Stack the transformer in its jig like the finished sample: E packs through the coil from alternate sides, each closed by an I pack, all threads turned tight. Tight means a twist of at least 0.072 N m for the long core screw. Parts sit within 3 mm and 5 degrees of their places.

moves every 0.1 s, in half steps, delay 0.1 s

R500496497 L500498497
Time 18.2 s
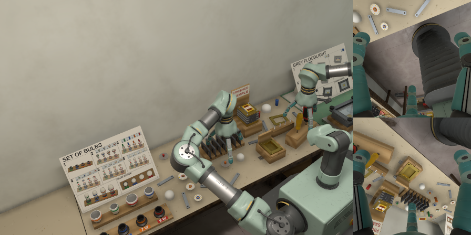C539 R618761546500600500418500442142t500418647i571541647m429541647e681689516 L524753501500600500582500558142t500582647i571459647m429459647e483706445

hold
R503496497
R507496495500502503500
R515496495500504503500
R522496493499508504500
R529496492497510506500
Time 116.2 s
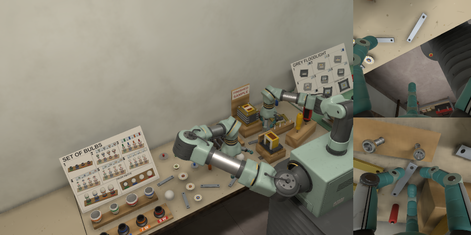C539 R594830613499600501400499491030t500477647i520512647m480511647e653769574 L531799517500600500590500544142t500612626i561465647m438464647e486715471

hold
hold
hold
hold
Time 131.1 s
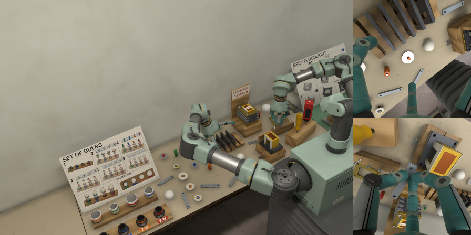C539 R596793569500600500405500468003t500484644i506504643m497503645e664712573 L517804571541589519580455540142t500612626i561465647m438464647e491738491

R432498352499478501500 L488538546
R435502373500480500500m531481467 L495520520505498494500
R453518409e419508491
R471538443499490501500e440522497
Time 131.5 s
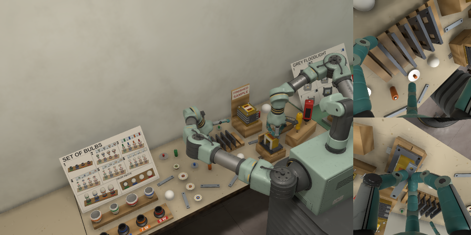C539 R587793551500600500409500459003t500484644i506504643m497503645e649712571 L515809577545587521578450538142t500612626i561465647m438464647e494744495

R487564472 L501498499501500501500
R497582489499498501500
R501580496t500526483
R501564499
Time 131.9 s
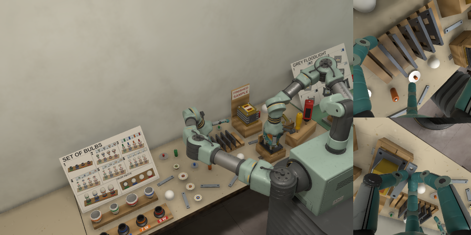C539 R585802546500600500410500456003t500484644i506504643m497503645e644718572 L515809578545587522578450538142t500612626i561465647m438464647e494744495

R501538499
L503496497
R503506497
hold
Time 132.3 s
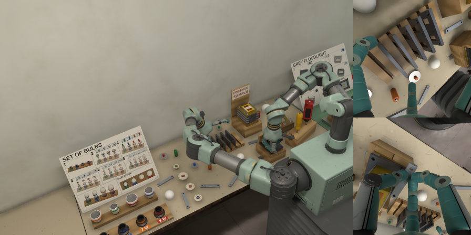C539 R584809546500600500410500456003t500484644i506504643m497503645e643722573 L515809578545587522578450538142t500612626i561465647m438464647e494744495

hold
hold
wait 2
R506504500
R509510502500502500500
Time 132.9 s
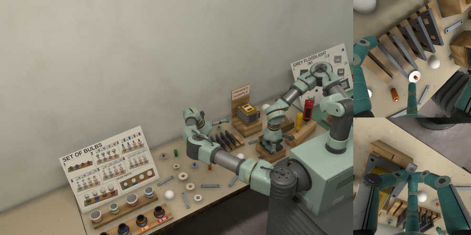C539 R584809546500600500410500456003t500484644i506504643m497503645e643722573 L515809578545587522578450538142t500612626i561465647m438464647e494744495

R509522502
R507530501
R504530501
R503524500
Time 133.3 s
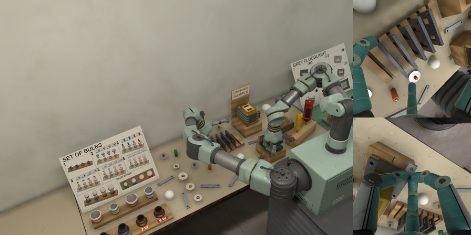C539 R585814546500600499410500457003t500484644i506504643m497503645e643725574 L515809578545587522578450538142t500612626i561465647m438464647e494744495

hold
hold
R503500497
hold
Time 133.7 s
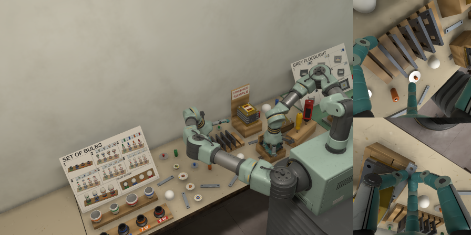C539 R585815546500600500410500457003t500484644i506504643m497503645e643726574 L515809578545587522578450538142t500612626i561465647m438464647e494744495

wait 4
R501498499
hold
hold
R503500500t500523486i474485476m527483472
Rt500511494i489494491m511492489
Rt500495501i509505501m488505500
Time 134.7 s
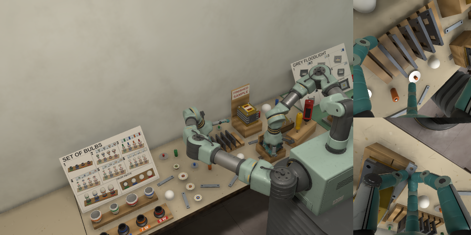C539 R585816546500600500410500457003t500484644i506504643m497503644e642726574 L515809578545587522578450538142t500612626i561465647m438464647e494744495

Rt500489502i517510503m480510502
Rt500487503i516509504
Rt500488503
R501498499t500496501
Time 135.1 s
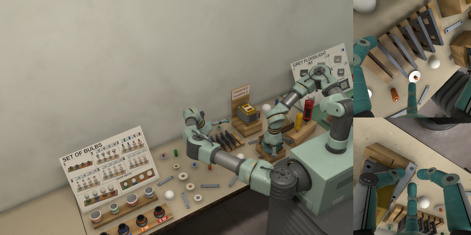C539 R585816546500600500410500457033t500473646i520512646m480512646e643726574 L515809578545587522578450538142t500612626i561465647m438464647e494744495

Rt500501500
hold
hold
hold
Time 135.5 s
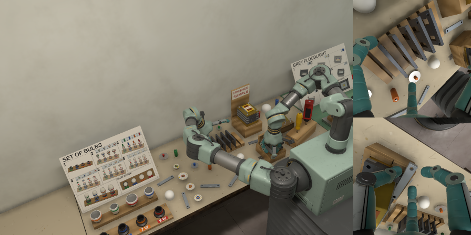C539 R585816546500600500410500457038t500472647i523513646m477514646e643726574 L515809578545587522578450538142t500612626i561465647m438464647e494744495

hold
R505498494
R508498485
R514502472
R522504458
R516508450500498500500e490524502
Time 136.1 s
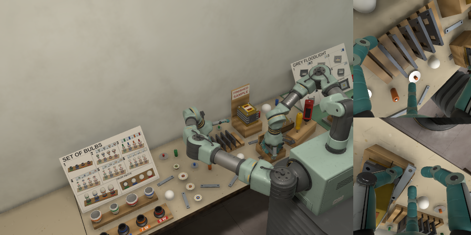C539 R586816544500600500410500457038t500472647i523513646m477514646e642727574 L515809578545587522578450538142t500612626i561465647m438464647e494744495

R498508452e480538501
R482506467e472540498
R474502493e482530499
R475500515
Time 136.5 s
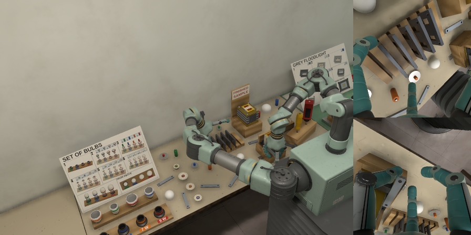C539 R586817538500600500410500456038t500472647i523513646m477514646e639731574 L515809578545587522578450538142t500612626i561465647m438464647e494744495

R477500531
R482498535
R486498533
R490498529
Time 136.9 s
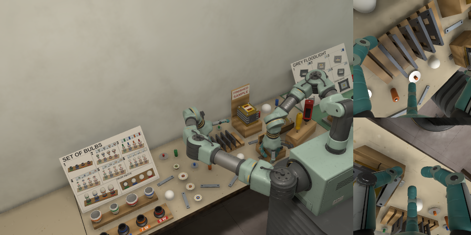C539 R582818542500600499410500456038t500473647i523513646m477514646e639732574 L515809578545587522578450538142t500612626i561465647m438464647e494744495

R495498520
R498498511
R500498506
hold
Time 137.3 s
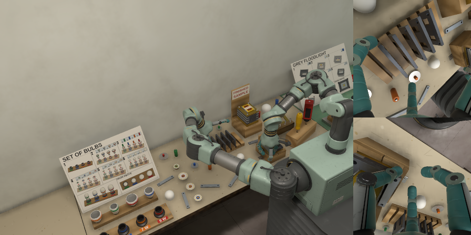C539 R581818545500600499410500456038t500473647i523513646m477514646e639732574 L515809578545587522578450538142t500612626i561465647m438464647e494744495

hold
R503498497t500501499
R507498490
R508498485t500501500
hold
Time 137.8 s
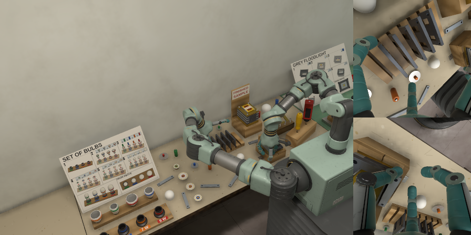C539 R581818545500600500410500456037t500474646i523513646m477514646e640732574 L515809578545587522578450538142t500612626i561465647m438464647e494744495

Rt500500501
Rt500499500
hold
hold
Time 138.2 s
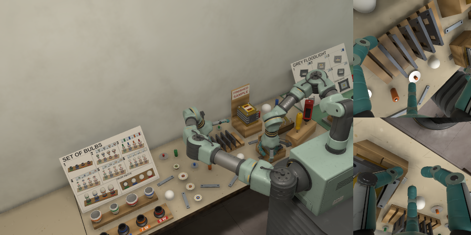C539 R582818544500600500410500456038t500473646i523513646m477514646e639732574 L515809578545587522578450538142t500612626i561465647m438464647e494744495

hold
L501512499
L500526500
L500538500
L501540499
L501530499
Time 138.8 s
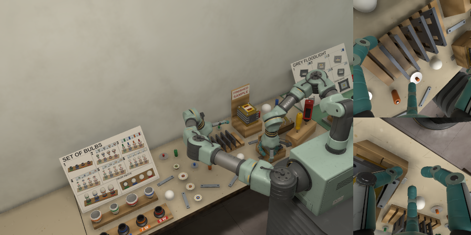C539 R582818544500600500410500456038t500473646i523513646m477514646e639732574 L515813578545587522578450538142t500612626i561465647m438464647e495747496

hold
hold
L504498498
hold
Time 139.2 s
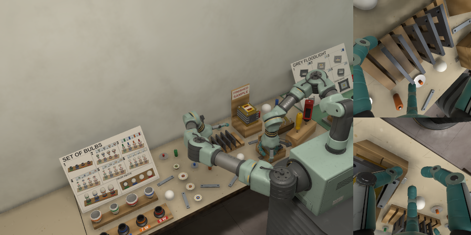C539 R582818544500600500410500456038t500473646i523513646m477514646e639732574 L515817578545587522578450538142t500612626i561465647m438464647e495749496

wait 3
L506496497
hold
hold
L503496497
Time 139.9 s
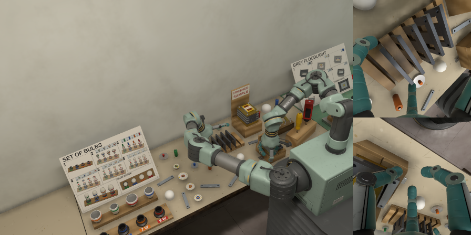C539 R582818544500600500410500456038t500473646i523513646m477514646e639732574 L515816578545587522578450538142t500612626i561465647m438464647e495749496

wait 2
Li486508501m514508501
Li479512502m520512502
Li479512502m520512502
Li479511500m521511500
Li478508499m522508499
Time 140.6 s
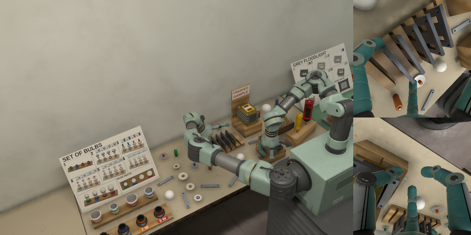C539 R582818544500600500410500456038t500473646i523513646m477514646e639732574 L515817578545587522578450538139t500612626i553473648m446473648e495749496

Li479506499m522506499
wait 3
R503486500 L506482500
R503470500 L506466500
R506440500 L507436498
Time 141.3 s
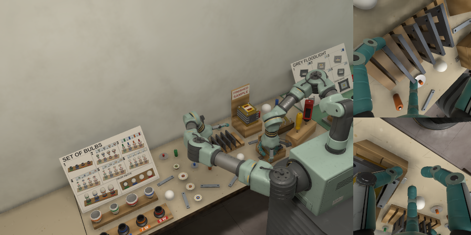C539 R582816544500600500410500456038t500473646i523513646m477514646e640732574 L515816578545587522578450538138t500612626i553474648m447473648e495748496

R514412502 L511406494
R537388515 L529386477e486428482
R566376528 L552374458
R603368548 L586378438
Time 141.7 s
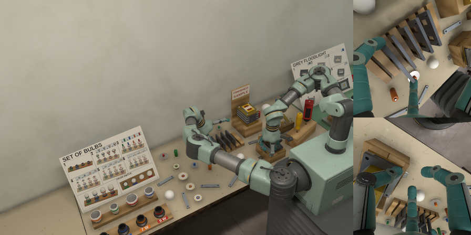C539 R584805545500600500410500456038t500473646i523513646m477514646e646722574 L517804577545586522578450538138t500612626i553474648m447474648e493739493

R632368563e668412485 L618394421
R651372572 L642424416
R659382575 L655452419
R662408575 L661474433
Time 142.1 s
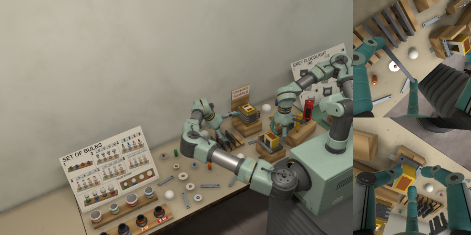C539 R603785555499600500410500456038t500473646i523513646m477514646e673709571 L533789566544587523578450538138t500612626i553474648m447474648e489729485

R661436576 L665486450
R653464572 L669494470
R640482569 L673496485500500500500
R610492552 L671498499e573480589
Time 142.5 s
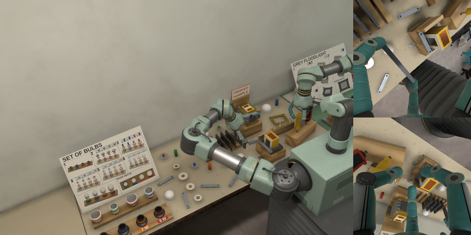C539 R626775566499600499410499456038t500473646i523513646m477514646e699709563 L558787559544587522578450538138t500612626i553474648m447474648e493726490

R577498535 L660504508e582482591
R543498518 L629522510
L591542507501500499500
L551550503
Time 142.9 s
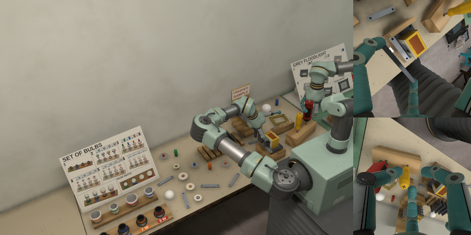C539 R639775572499600499410499456038t500473646i523513646m477514646e708712560 L581789561544587522578451538138t500612626i553474648m447474648e504724503

L524548500
L511536502
L507530504
R500498497 L501524501
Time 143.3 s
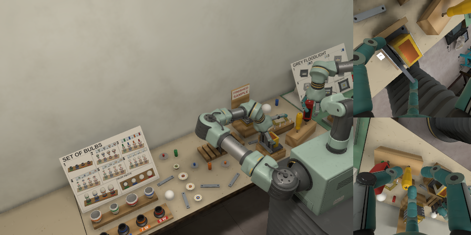C539 R639775572500600499410500456038t500473646i523513646m477514646e708712560 L586797562545587523578450538138t500612626i553474648m447474648e506728506

L494520497
L481514488
L468508482
L456512476
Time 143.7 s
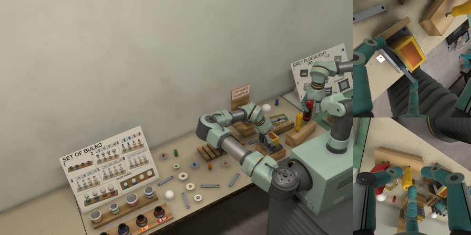C539 R639775572500600499410500456038t500473646i523513646m477514646e708712560 L585800562545587523578450538137t500612626i553475648m447475648e505730505

L451520477499500499500
L452530478
L458540481
L467546483
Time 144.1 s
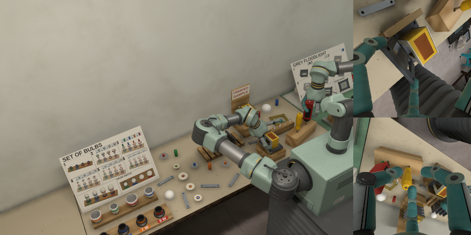C539 R639775572500600500410500456038t500473646i523513646m477514646e708712560 L578803559545586522578450538137t500612626i553476648m447476648e500733501

L475546486
L485540489
L491530492
L494518495
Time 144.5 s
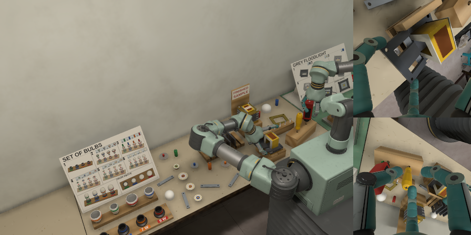C539 R639775572500600499410500456038t500473646i523513646m477514646e708712560 L574810557545586522577450538137t500612626i553476648m447476648e498737499

L497508497499500501500
hold
L500498497
hold
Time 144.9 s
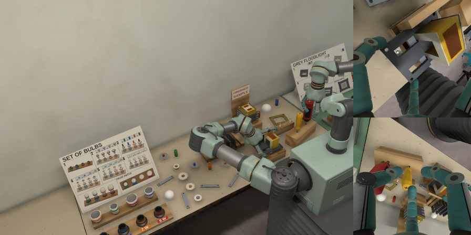C539 R639775572500600500410500456038t500473646i523513646m477514646e708712560 L574812557545587522578450538137t500612626i553476648m447476648e498738499

hold
hold
L498496496
R496496496 L497496494
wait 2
L497498497
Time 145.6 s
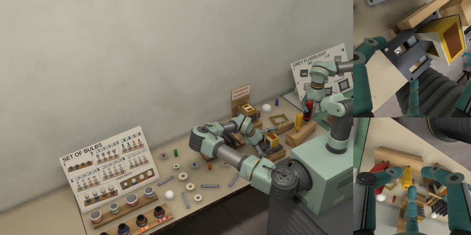C539 R638775572500600500410500456038t500473646i523513646m477514646e708712560 L574812557545587522578450538137t500612626i553476648m447476648e498738499

hold
hold
hold
hold
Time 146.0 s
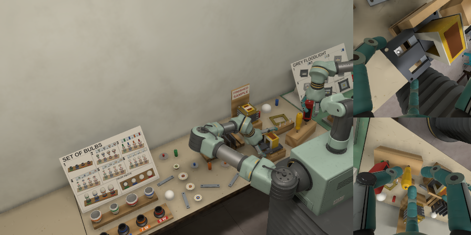C539 R638775572500600500410500456038t500473646i523513646m477514646e708712560 L574812557545587522578450538137t500612626i553476648m447476648e498738499

L503496497
L504496498
L510498501
L511498502
L514498502
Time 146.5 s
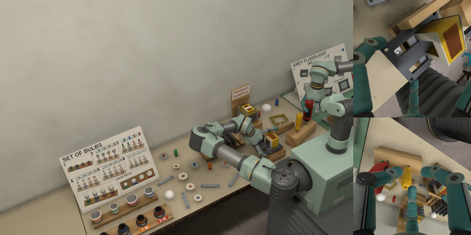C539 R638775572500600500410500456038t500473646i523513646m477514646e708712560 L574812557545587522578450538137t500612626i553476648m447476648e499738500

L516496504
L516496504499500499500
L514496505
L513496504
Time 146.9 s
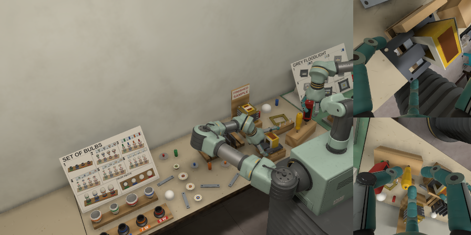C539 R638775572500600500410500456038t500473646i523513646m477514646e708712560 L577812558545587521578450539137t500612626i553476648m447476648e500738501

L513496504
L514496505
L514498505
L514498505
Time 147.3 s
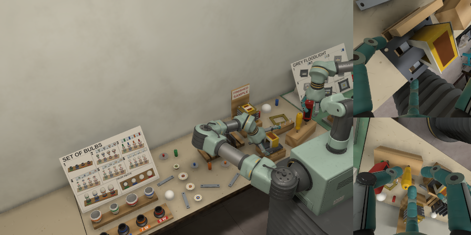C539 R638775572500600500410500456038t500473646i523513646m477514646e708712560 L579812559545587521577450539137t500612626i553476648m447476648e502738503

L513498504
L510496501
L508496500
hold
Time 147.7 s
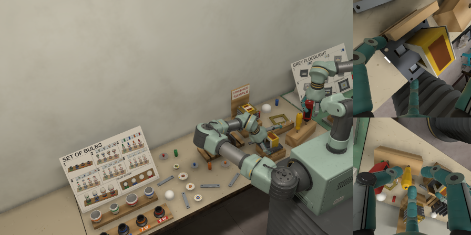C539 R638775572500600500410500456038t500473646i523513646m477514646e708712560 L581812560545587521578450539137t500612626i553476648m447476648e503739504

hold
hold
hold
Li509495500m491495500
Li511493499m489494499
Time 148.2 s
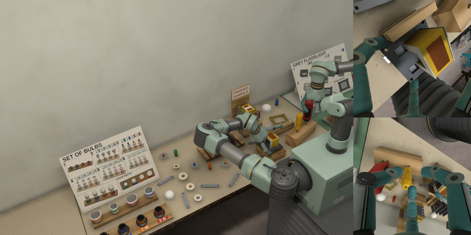C539 R638775572500600500410500456038t500473646i523513646m477514646e708712560 L581812560545587521577450539138t500612626i554475648m446475648e503739505

Li514492498m486493498
Li510492498m490493498
Li501496499m499495499
Li496498500m504497500
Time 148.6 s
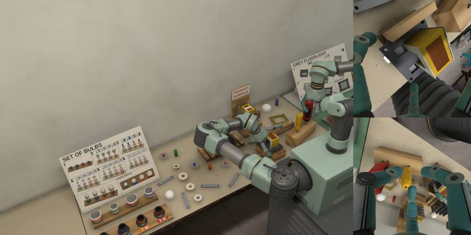C539 R638775572500600500410500456038t500473646i523513646m477514646e708712560 L581812560545587521578450539142t500612626i567466647m434466646e503739505

Li495499500
L500498497
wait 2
L490500488501500501500
L483500474
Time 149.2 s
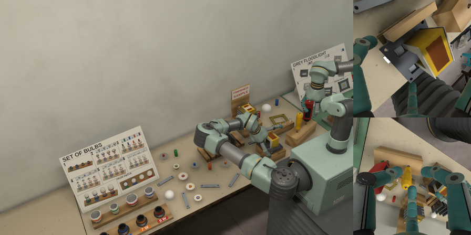C539 R638775572500600499410500456038t500473646i523513646m477514646e708712560 L581812560545587521578450539142t500612626i562465647m438465647e503739505

L495500446503500500500
L516498423e482488481
L536498413
L549496423
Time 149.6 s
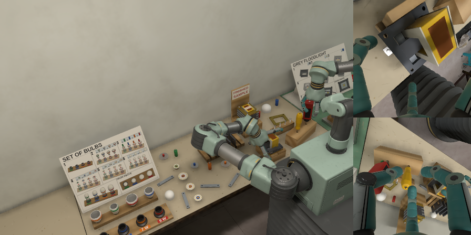C539 R638775572500600500410500456038t500473646i523513646m477514646e708712560 L582812551545586522578450538142t500612626i562465647m438465647e500737501

L550498451
L547498481
L538498503
L527498511
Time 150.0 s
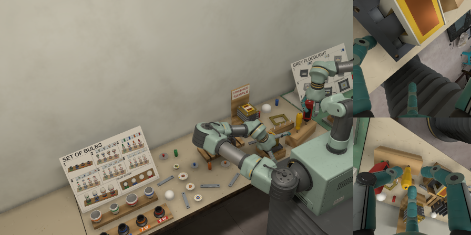C539 R638775572500600500410500456038t500473646i523513646m477514646e707712560 L589812546545587522578450538142t500612626i563464646m438465647e503737504

L517498511i498502500
L510498507i497503500
L506498503i496503500
Li497503501
